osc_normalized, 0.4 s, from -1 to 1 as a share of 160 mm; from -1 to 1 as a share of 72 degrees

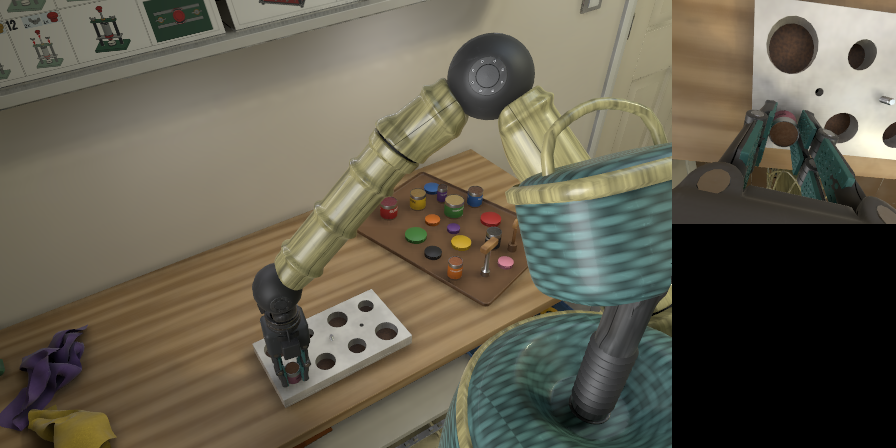R 475 273 57, 1 1 -100, -1 -100 -1, 28. Camera -194 346 949, 75 -21 -63, -32 -94 -7

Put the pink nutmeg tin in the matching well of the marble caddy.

[0.000, 0.000, 0.000, 0.000, 0.000, 0.000, 0.22]
